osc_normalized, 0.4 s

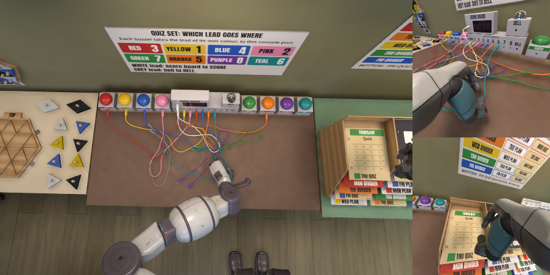R 659 -353 341, 0 20 -98, 91 -41 -9, 10, tips 24 37 133, 26 80 135, 9 54 92. L 679 243 15, 33 -29 -90, -67 -74 -1, 10, tips 24 -37 133, 26 -80 135, 9 -54 93. Base. Camera 544 339 1236, 22 0 -98, 2 -100 1

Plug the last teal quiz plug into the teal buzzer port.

[0.000, 0.000, 0.000, 0.000, 0.000, 0.000, 0.83, 0.000, 0.000, 0.000, 0.000, 0.000, 0.000, 0.000, 0.000, 0.000, -0.046, -0.015, 0.257, 0.000, -0.002, -0.034, 0.83, 0.000, 0.000, 0.000, 0.000, 0.000, 0.000, 0.000, 0.000, 0.000, 0.000, 0.000, 0.000]
